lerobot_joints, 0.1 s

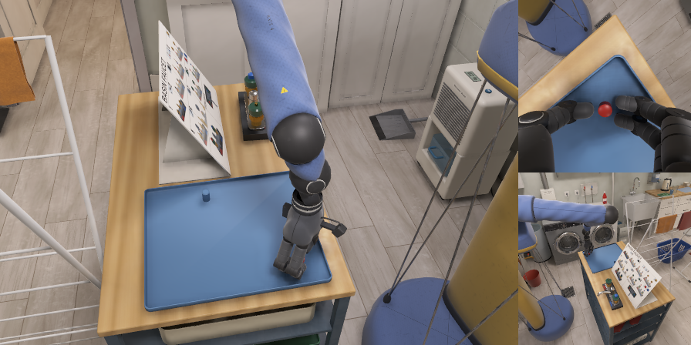R joints 81 24 -118 109 -63 -17 134, 592 -52 10, 0 0 -100, 78 63 0, 31, tips 0 -28 159, 15 25 160, -15 26 161. Torso joints 917. Camera 881 475 837, -24 -68 -69, -94 34 0
{"j1.pos": 81.4, "j2.pos": 23.7, "j3.pos": -117.8, "j4.pos": 108.7, "j5.pos": -62.5, "j6.pos": -17.4, "j7.pos": 133.6, "grip.pos": 20, "thumb_x.pos": 0.0, "thumb_y.pos": -27.5, "thumb_z.pos": 158.5, "index_x.pos": 15.2, "index_y.pos": 25.2, "index_z.pos": 160.0, "middle_x.pos": -15.2, "middle_y.pos": 25.8, "middle_z.pos": 160.6, "t1.pos": 917.0}

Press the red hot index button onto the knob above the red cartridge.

{"j1.pos": 81.3, "j2.pos": 23.6, "j3.pos": -117.8, "j4.pos": 108.7, "j5.pos": -62.5, "j6.pos": -17.4, "j7.pos": 133.6, "grip.pos": 20, "thumb_x.pos": 0.0, "thumb_y.pos": -27.4, "thumb_z.pos": 158.5, "index_x.pos": 15.2, "index_y.pos": 25.3, "index_z.pos": 159.9, "middle_x.pos": -15.2, "middle_y.pos": 25.9, "middle_z.pos": 160.5, "t1.pos": 917.0}
